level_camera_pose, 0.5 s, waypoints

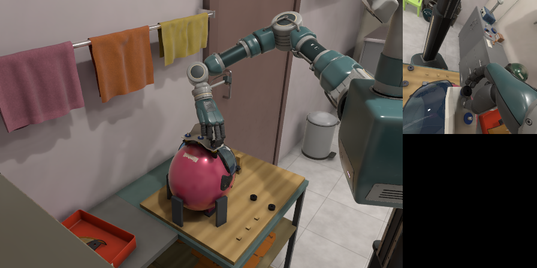R 41 552 923, -1 100 0, 40 0 -92, 31, tips 15 24 124, 24 70 125, 7 70 125, -10 40 66, -22 39 60. Base. Camera 1639, 0 50 87, 100 0 0
R510638481499600500540500408031t500500500i500500500m500500500r500500500l500500500 B500500500

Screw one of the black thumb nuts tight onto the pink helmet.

R510638480499600500591501459031l500500499
